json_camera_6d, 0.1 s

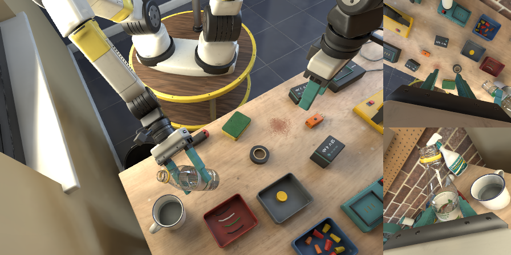R 13 148 624, 56 82 -12, -72 55 42, 59. L 286 -73 555, 10 51 85, -72 63 -29, 50. Camera 745, -11 -51 -85
{"right": {"position": [0.013, 0.148, 0.624], "rotation": [-0.410, 0.149, -0.900, -0.722, 0.550, 0.420], "gripper": 0.059}, "left": {"position": [0.286, -0.073, 0.555], "rotation": [0.687, 0.585, -0.432, -0.719, 0.631, -0.291], "gripper": 0.050}}

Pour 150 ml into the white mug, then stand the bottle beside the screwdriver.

{"right": {"position": [-0.013, 0.144, 0.628], "rotation": [-0.303, 0.057, -0.951, -0.781, 0.557, 0.282], "gripper": 0.049}, "left": {"position": [0.286, -0.073, 0.555], "rotation": [0.687, 0.584, -0.432, -0.719, 0.630, -0.291], "gripper": 0.050}}
